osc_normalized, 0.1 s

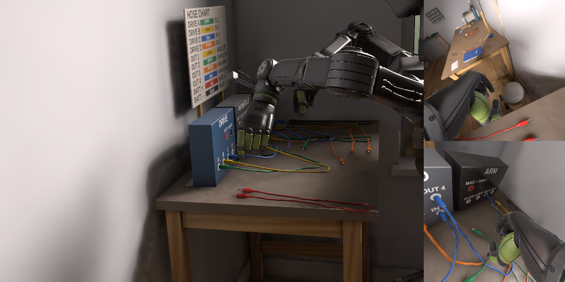R 434 -253 101, 17 8 -98, 39 -92 -1, 13, tips 17 27 106, 17 67 107, 7 44 74, -10 40 66, -21 39 60. L 468 365 138, 24 0 -97, 0 -100 0, 9, tips 17 -30 107, 18 -64 108, 6 -43 74, -10 -40 66, -21 -40 60. Base. Camera 136 1535 504, 32 -91 -26, -95 -31 -7

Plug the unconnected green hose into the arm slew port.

[0.013, -0.039, -0.080, -0.011, 0.007, -0.106, 0.72, 0.000, 0.000, 0.000, 0.000, 0.000, 0.000, 0.000, 0.000, 0.000, 0.000, 0.000, 0.000, 0.000, 0.000, 0.000, 0.000, 0.000, 0.000, 0.000, 0.000, 0.000, 0.81, 0.000, 0.000, 0.000, 0.000, 0.000, 0.000, 0.000, 0.000, 0.000, 0.000, 0.000, 0.000, 0.000, 0.000, 0.000, 0.000, 0.000, 0.000]
